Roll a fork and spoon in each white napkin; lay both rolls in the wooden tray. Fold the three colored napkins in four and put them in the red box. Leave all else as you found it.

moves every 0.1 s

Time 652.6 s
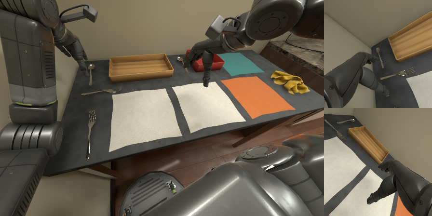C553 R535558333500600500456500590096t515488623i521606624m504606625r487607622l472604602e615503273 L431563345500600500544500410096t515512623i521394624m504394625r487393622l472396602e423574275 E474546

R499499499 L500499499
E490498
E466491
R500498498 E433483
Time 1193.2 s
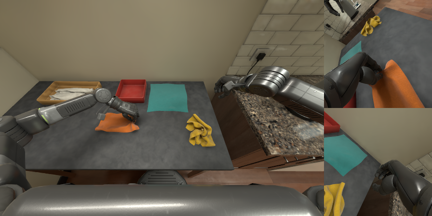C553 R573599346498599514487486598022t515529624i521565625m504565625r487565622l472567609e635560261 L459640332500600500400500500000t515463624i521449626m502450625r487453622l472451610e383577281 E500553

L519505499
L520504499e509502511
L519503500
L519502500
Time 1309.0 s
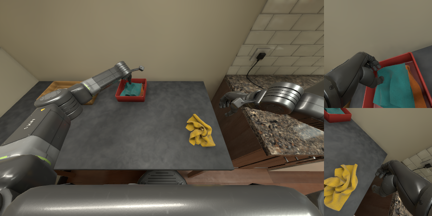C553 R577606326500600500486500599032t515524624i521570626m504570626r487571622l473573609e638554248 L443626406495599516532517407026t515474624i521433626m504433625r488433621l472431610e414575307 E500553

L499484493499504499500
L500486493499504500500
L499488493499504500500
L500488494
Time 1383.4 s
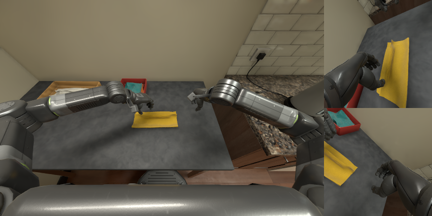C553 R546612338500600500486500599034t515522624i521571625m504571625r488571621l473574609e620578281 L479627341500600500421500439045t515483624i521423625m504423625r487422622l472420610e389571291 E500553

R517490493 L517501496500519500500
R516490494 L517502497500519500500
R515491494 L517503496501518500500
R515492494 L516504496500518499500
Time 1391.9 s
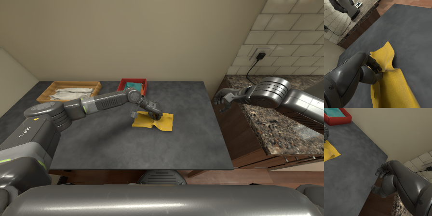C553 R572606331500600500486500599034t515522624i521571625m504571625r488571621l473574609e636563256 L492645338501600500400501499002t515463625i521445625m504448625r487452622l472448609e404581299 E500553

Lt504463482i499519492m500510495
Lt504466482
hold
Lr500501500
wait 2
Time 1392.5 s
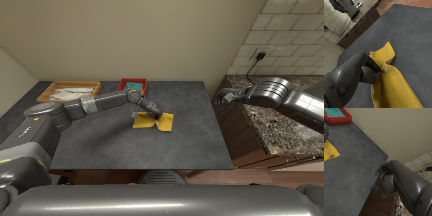C553 R572606331500600500486500599034t515522624i521571625m504571625r488571621l473574609e636563256 L492645338501600500400501499000t514460624i517446625m502449625r487453621l472451609e404581299 E500553

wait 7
L499499500
L499497500
L499494500
L499491499
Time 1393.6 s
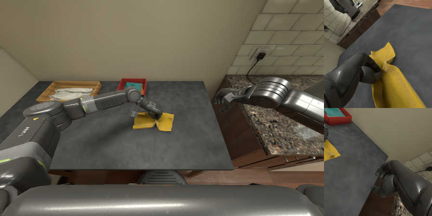C553 R572606331500600500486500599034t515522624i521571625m504571625r488571621l473574609e636563256 L492644338501600500400501499000t514460624i517446625m502449625r487453621l472451609e404581299 E500553

R499499499 L499488499
L499488499
L500489499
L500491499
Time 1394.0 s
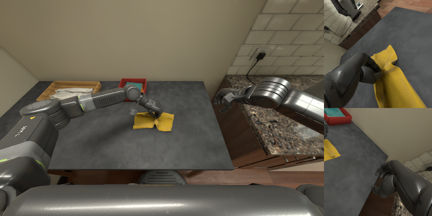C553 R572606331500600500486500599034t515522624i521571625m504571625r488571621l473574609e636563256 L492640338501600500400501499000t514460624i517446625m502450625r487453621l472451609e403579300 E500553

hold
hold
L499499499
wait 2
L499501499
L499503499
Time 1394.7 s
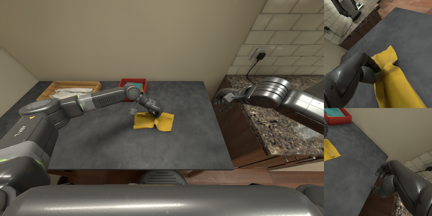C553 R572606331500600500486500599034t515522624i521571625m504571625r488571621l473574609e636563256 L492639338501600500400501499000t514460624i517446625m502450625r487453621l472451609e403578300 E500553

L499505499
L499505499
hold
L499501500
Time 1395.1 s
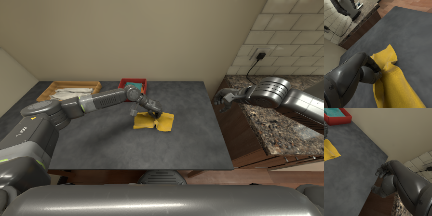C553 R572606331500600500486500599034t515522624i521571625m504571625r488571621l473574609e636563256 L492641338501600500400501499000t514460624i517446625m502450625r487453621l472451609e403579299 E500553

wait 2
L500499499
Lt505471486i503516493m502505497r500497501l500498500
Lt503490495i503503498m501494500r499488502l498490501
Lt500513500i501486500m501487500r499478501l499479501
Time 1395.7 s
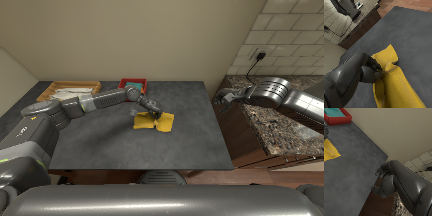C553 R572606331500600500486500599034t515522624i521571625m504571625r488571621l473574609e636563256 L492641338501600500400501499000t517458623i523445625m504448624r487449622l472447609e404580299 E500553

Lt498523501i499482500m501482500r500477500l500478500
Lt499524502i500481501m501485501r501485499
Lt500512501i500491500m500489501r501493499l502492499
hold
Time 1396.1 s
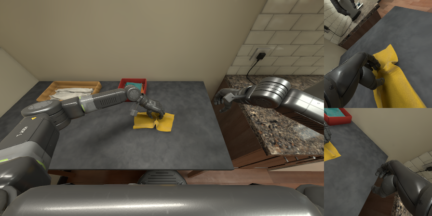C553 R572606331500600500486500599034t515522624i521571625m504571625r488571621l473574609e636563256 L492641338501600500400501499038t515480624i521426626m504429625r487426622l472425609e404580299 E500553

hold
hold
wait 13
L497497499t500502500i500498500m500497500r500497500l500497500
L496495499
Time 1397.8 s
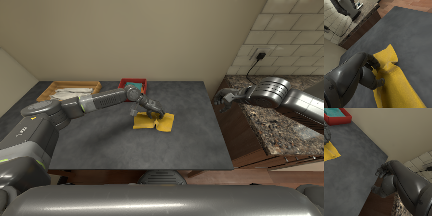C553 R572606331500600500486500599034t515522624i521571625m504571625r488571621l473574609e636563256 L492641338501600500400501499041t515481624i521425625m504426625r487425622l473423609e403579299 E500553

L495494499500500499500
L494495499t500501500
L493498499
L494501499
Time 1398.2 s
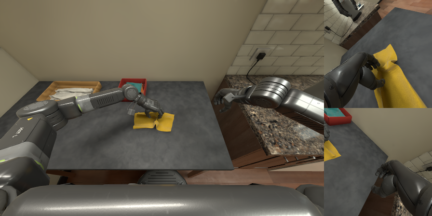C553 R572606331500600500486500599034t515522624i521571625m504571625r488571621l473574609e636563256 L490640338501600500400501499044t515483624i521424625m504423625r487423622l473421609e402579298 E500553

L495503499
L496504499
hold
hold
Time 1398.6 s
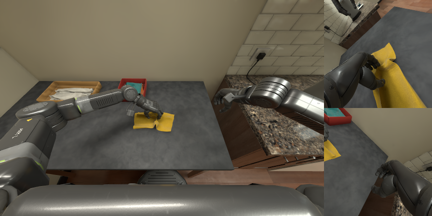C553 R572606331500600500486500599034t515522624i521571625m504571625r488571621l473574609e636563256 L489641338501600500400501499044t515483624i521424625m504423625r487423622l473421609e401580298 E500553

hold
L499502499
L499505499
L499507499
L500507499
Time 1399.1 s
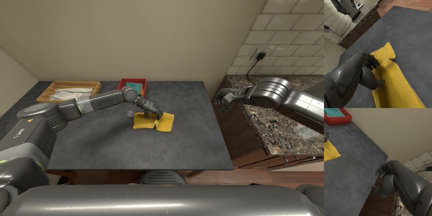C553 R572606331500600500486500599034t515522624i521571625m504571625r488571621l473574609e636563256 L489643338501600500400501499044t515483624i521424625m504423625r487423622l473421609e401580297 E500553

hold
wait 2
L499499499
L499501500
L499503500
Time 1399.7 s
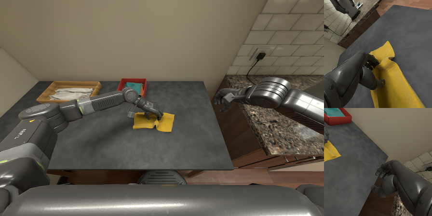C553 R572606331500600500486500599034t515522624i521571625m504571625r488571621l473574609e636563256 L489644338501600500400501499044t515483624i521424625m504424625r487423622l473421609e402581297 E500553

L499504499
L499503499
L499504499
hold
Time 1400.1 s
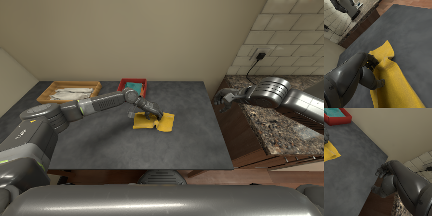C553 R572606331500600500486500599034t515522624i521571625m504571625r488571621l473574609e636563256 L489645338502600500400502499045t515483624i521424625m504424625r487423622l473421609e402582298 E500553

hold
Lm500499500
Lm500498501
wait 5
L498503499500500501500t500499500
Lm500497501
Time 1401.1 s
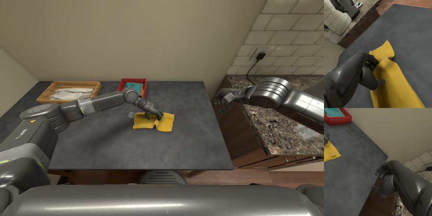C553 R572606331500600500486500599034t515522624i521571625m504571625r488571621l473574609e636563256 L489645338501600500400501499045t515483624i521424625m504424625r487423622l473421609e402582298 E500553

L498504499
hold
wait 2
Lt500495500i500505500m500504501r500505500l500505500
L496504499m500504500
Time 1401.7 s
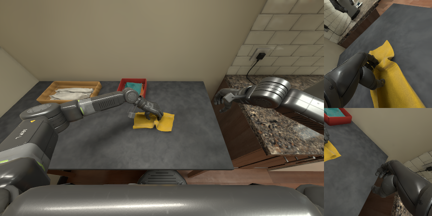C553 R572606331500600500486500599034t515522624i521571625m504571625r488571621l473574609e636563256 L489645338501600501400501499041t515481624i521426625m504425625r487425622l473424609e402582298 E500553

L494504499t500495500i500505500m500505500r500505500l500505500
L493504499t500496500i500505500m500505500r500505500l500505500
L493504499t500496500i500505500r500505500l500505500
L493504499t500496500i500505500m500504500r500505500l500505500
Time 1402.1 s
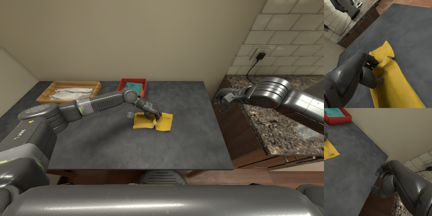C553 R572606331500600500486500599034t515522624i521571625m504571625r488571621l473574609e636563256 L487645338501600501400501499029t515475624i521431625m504431625r487432622l473430609e401582297 E500553

L493504499t500496500i500505500m500504500r500505500l500505500
L493504499t500497500i500505500m500504501r500505500l500505500
L492504499t500497500i500505500m500504501r500505500l500505500
L492504498t500497500i500505500m500504500r500505500l500505500
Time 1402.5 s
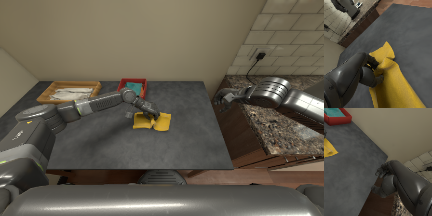C553 R572606331500600500486500599034t515522624i521571625m504571625r488571621l473574609e636563256 L486645338501600500400501499020t515471624i521437626m504436625r487438622l472436609e400581296 E500553

L492504498t500496500i500505500m500505500r500505500l500505500
L492504498i500506500m500504500r500505500l500505500
L493505499t500496500i500506500m500504500r500505500l500505500
Lt500496500i500506499m500504500r500505500l500505500
